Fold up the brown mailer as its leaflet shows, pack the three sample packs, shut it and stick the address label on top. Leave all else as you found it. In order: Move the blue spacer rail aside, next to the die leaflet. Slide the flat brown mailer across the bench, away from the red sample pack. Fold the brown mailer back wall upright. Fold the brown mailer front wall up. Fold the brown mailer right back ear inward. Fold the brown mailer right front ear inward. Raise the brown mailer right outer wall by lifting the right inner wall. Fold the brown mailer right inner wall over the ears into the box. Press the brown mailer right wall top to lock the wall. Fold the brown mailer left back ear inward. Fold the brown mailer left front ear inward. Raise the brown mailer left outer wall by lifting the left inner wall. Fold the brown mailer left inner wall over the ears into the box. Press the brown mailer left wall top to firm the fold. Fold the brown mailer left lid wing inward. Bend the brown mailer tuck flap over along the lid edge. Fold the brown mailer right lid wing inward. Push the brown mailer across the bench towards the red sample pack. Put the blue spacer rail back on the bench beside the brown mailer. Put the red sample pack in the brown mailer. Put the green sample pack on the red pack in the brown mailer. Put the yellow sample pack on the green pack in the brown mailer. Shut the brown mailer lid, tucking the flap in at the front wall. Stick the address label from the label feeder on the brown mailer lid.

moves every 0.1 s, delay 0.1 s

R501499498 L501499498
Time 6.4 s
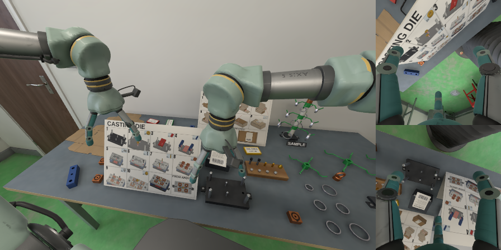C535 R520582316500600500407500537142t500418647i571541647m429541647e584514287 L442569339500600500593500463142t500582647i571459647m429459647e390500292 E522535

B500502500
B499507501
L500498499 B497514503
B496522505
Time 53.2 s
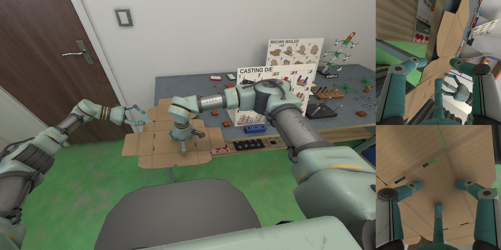C547 R494635345499599511420506440067t500454646i540525645m472516644e563560334 L439627377583550526517434573053t500534647i530483647m470483647e390585292 E492548

R501503500511499502500t500494501i498497501m491506502
R501503501510500502500t500493501i500499501m490506502
Ri501500501m491506502
R502504502t500494500m491505501
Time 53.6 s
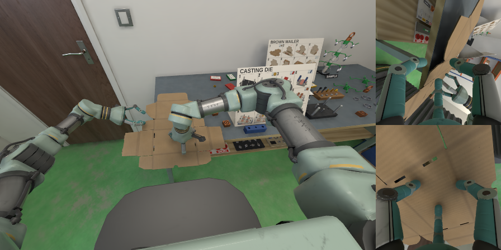C547 R494635345498597522420512441074t500450647i541524646m467519645e564559334 L439627377583550526517434573053t500534647i530483647m470483647e390585292 E492548

Rt500495500i501501500
Rm492504501
Rt500497500i501501500m492504501
Ri502501501 L504499499
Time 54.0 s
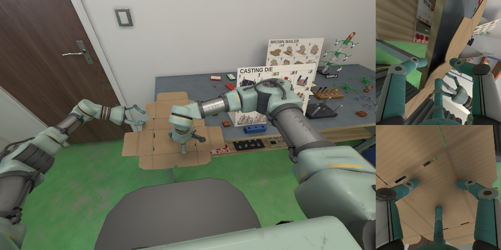C547 R494635345497597524420512441081t500446647i542525645m464522645e564559333 L439627377582550526517434573053t500534647i530483647m470483647e390585292 E492548

L516499501
Rt500498500 L530499503
L540499505
L544500505
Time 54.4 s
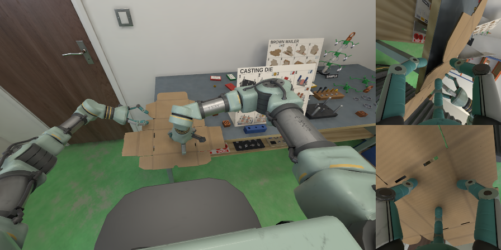C547 R494635345497597524420512441083t500445646i543525646m462523645e564559333 L445627378583550526517434573053t500534647i530483647m470483647e391585293 E492548

L545500505
R502505501500499500500 L543500503501501500500
R501506502496499499500 L531497498507504499500
R501507503492500499500 L517495491513508499500
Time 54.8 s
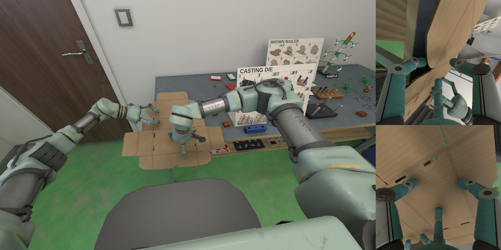C547 R494635345497597523420512441084t500445646i543525646m461523645e564559333 L459627379583550526518433572053t500534647i530483647m470483647e396587295 E492548

R501509504488500498500m496502501 L506494486517511498500
R501510504487500498500 L502493484519512498500
R501512503487499498500 L502493483519512499500i499500499
R502513503487499498500 L502493483520512501500i496500499
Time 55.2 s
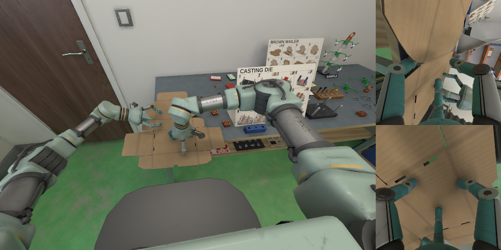C547 R494635346499599510420505440084t500445646i543525646m461523645e563560334 L462625375586544525524421556056t500534647i535482648m470483647e395590293 E492548

R502513502490499499500 L503493482520511503500i493501498
L503493483520511504500i490503498
L503494482520510505500i487504498
L503496482520510506500i486505497
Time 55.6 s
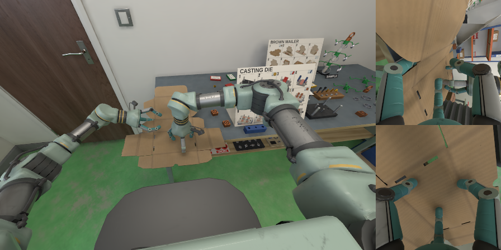C547 R494635347500600501420501440084t500445646i544525646m462524645e562560334 L462624370588541523533411532059t500534647i539479647m470483647e392592289 E492548

L503498483520509507500i484505497
L502499483520509507500i484506497
L502501484520508508500i484505497
L501503484519507510500i485505497
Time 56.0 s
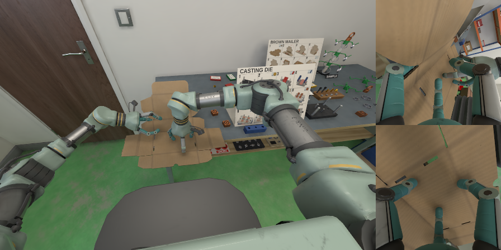C547 R494635347500600501420500440084t500445646i544525646m462524645e562560334 L462623365587542524542410507055t500534647i534482647m470483647e388593285 E492548

L501504485519507511500i485504497
L501505486519507512500
L501505487518506513500
L500505488517506514500
